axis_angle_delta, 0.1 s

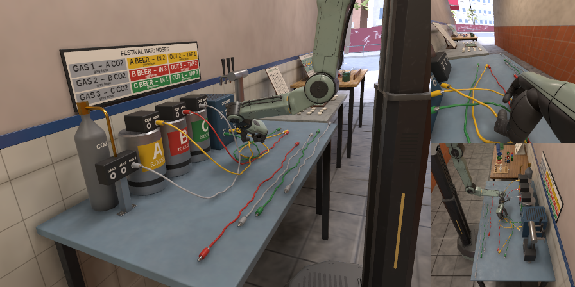R 422 -259 872, 32 -45 -83, -80 -59 1, 8, tips 22 37 128, 23 76 130, 8 52 89, -14 48 79. Base. Camera 130 1064 1309, 32 -90 -31, -95 -31 -9

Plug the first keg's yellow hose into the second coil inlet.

position: -0.1 0.2 -0.7; rotation: 0.85 -0.53 0.00 0.5; gripper: 0.8; thumb: 0.0 0.0 0.1; index: 0.0 0.0 0.0; middle: 0.0 0.0 0.0; ring: 0.0 0.0 -0.1
